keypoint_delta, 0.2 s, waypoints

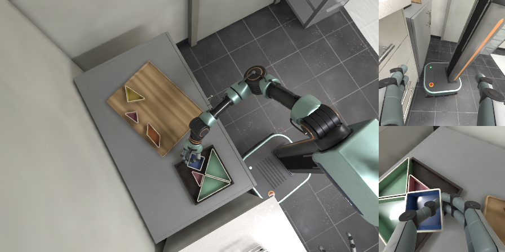R 1 1302 50, -19 79 -59, -93 4 36, 0, tips 0 -8 145, 12 5 146, -12 7 146. L 711 1343 -344, -33 53 78, 87 -14 47, 126, tips 0 75 145, 12 -74 147, -12 -74 147. Base. Camera 1393, 0 99 17, 100 0 0

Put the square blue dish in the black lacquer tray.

R509505491516500497515500493t500529481i500477487m500476487 B500500500
